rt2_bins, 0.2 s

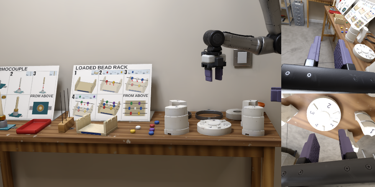R 219 -170 1089, 0 0 -100, -82 -57 0, 41. L 29 217 1099, 98 -17 0, -17 -98 0, 30. Base. Camera 253 1475 1379, 17 -96 -21, -98 -17 -4

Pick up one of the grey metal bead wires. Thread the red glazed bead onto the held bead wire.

0 128 128 128 128 128 128 145 128 128 128 128 128 128 175 134 128 123
